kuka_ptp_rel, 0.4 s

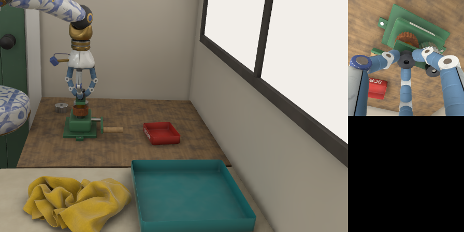R joints 67 53 92 128 -59 70 -29, 401 4 141, 1 0 -100, 9 100 0, 22, tips 0 -19 146, 17 9 146, -16 9 146. Torso joints 523. Base. Camera 444 -1360 586, 19 92 -35, 98 -17 8

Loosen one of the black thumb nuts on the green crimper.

PTP_REL {A1 -0.73, A2 9.48, A3 4.30, A4 0.03, A5 -5.43, A6 8.22, A7 -46.63}
GRIP(6.8)
SET_torso({t1 1.6})
